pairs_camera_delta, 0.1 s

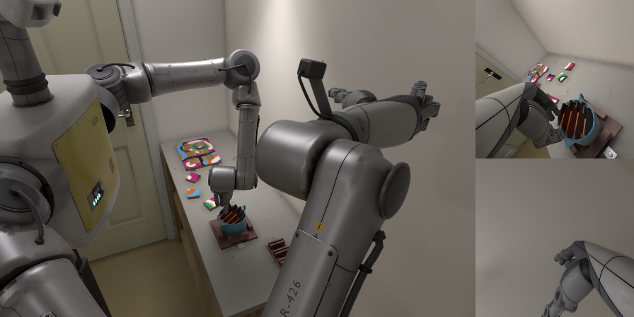R 213 -103 475, 21 -49 85, 98 9 -19, 104, tips 9 -10 133, 25 112 135, 7 113 135, -11 113 131. L -45 174 1119, 1 85 53, 14 53 -84, 25, tips 15 -30 135, 25 -73 136, 7 -70 135, -11 -71 131. Camera 917, -2 -83 -56

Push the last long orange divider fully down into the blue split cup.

R: position x=-1 y=+0 z=-1 rotation rx=+0.0 ry=+0.1 rz=+0.0 | L: position x=-21 y=-21 z=-23 rotation rx=+3.5 ry=+3.5 rz=-6.2 grip=-1 thumb thumb_x=+0 thumb_y=+0 thumb_z=+0 index index_x=+0 index_y=+1 index_z=-1 middle middle_x=+0 middle_y=+0 middle_z=-1 ring ring_x=+0 ring_y=+0 ring_z=+0
